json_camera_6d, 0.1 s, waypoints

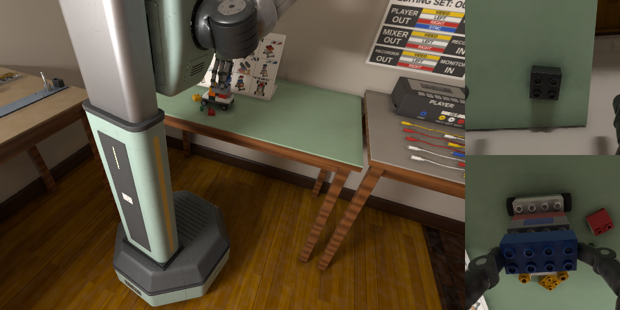R -31 -322 1082, -6 78 63, -36 57 -74, 57, tips 0 -40 145, 23 89 140, 0 34 146, -23 79 145. L -300 -586 1505, -5 78 63, -87 -34 35, 126, tips 0 75 145, 23 -103 129, 0 -74 147, -23 -102 129. Base. Camera 1299, 7 -78 -63
{"right": {"position": [-0.031, -0.322, 1.082], "rotation": [0.932, 0.270, -0.242, -0.357, 0.568, -0.742], "gripper": 0.057, "thumb": [0.000, -0.040, 0.145], "index": [0.023, 0.089, 0.140], "middle": [0.000, 0.034, 0.146], "ring": [-0.023, 0.079, 0.145]}, "left": {"position": [-0.300, -0.586, 1.505], "rotation": [-0.485, 0.531, -0.695, -0.873, -0.338, 0.352], "gripper": 0.126, "thumb": [0.000, 0.075, 0.145], "index": [0.023, -0.103, 0.129], "middle": [0.000, -0.074, 0.147], "ring": [-0.023, -0.102, 0.129]}, "base": [0.000, 0.000, 0.000]}

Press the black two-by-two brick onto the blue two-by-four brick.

{"right": {"position": [-0.032, -0.321, 1.083], "rotation": [0.932, 0.269, -0.242, -0.357, 0.568, -0.742], "gripper": 0.042, "thumb": [0.000, -0.012, 0.138], "index": [0.023, 0.088, 0.140], "middle": [0.000, -0.007, 0.131], "ring": [-0.023, 0.078, 0.145]}, "left": {"position": [-0.301, -0.586, 1.505], "rotation": [-0.489, 0.530, -0.693, -0.870, -0.352, 0.344], "gripper": 0.126, "thumb": [0.000, 0.072, 0.145], "index": [0.023, -0.102, 0.129], "middle": [0.000, -0.070, 0.147], "ring": [-0.023, -0.102, 0.129]}, "base": [0.000, 0.000, 0.000]}
